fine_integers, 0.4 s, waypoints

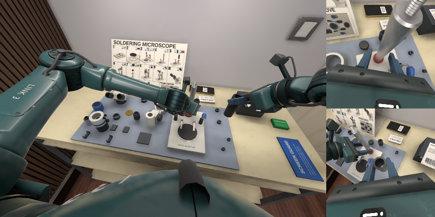R 467 -179 1054, 55 43 -72, 61 -79 0, 31. L 527 -37 937, 64 -31 -71, -43 -90 0, 47. Base. Head 10 46. Camera 109 14 1342, 68 12 -72, 17 -99 0
46679,-17929,105410,-25597,-8697,-10341,3094,52748,-3676,93719,26866,-6137,11120,4738,0,0,0,1729,8019

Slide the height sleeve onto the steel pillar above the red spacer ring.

46886,-17412,107062,-25535,-8797,-10308,0,50283,-2478,97205,26865,-6138,11121,4738,-5,0,0,1706,8012
